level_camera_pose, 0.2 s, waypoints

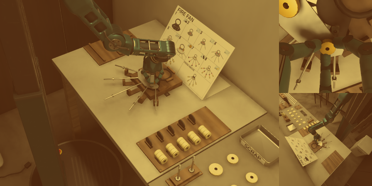R 78 1261 1315, 0 100 -2, 83 -1 -55, 18, tips 0 -16 150, 19 11 152, -12 7 151. Base. Camera 1324, 1 71 70, 100 -1 0
R519815579500600498583499445018t500500500i500500500m500500500 B500500500

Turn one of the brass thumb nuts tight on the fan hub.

R520816579500600499581499442014t500523486i464482474m531484475
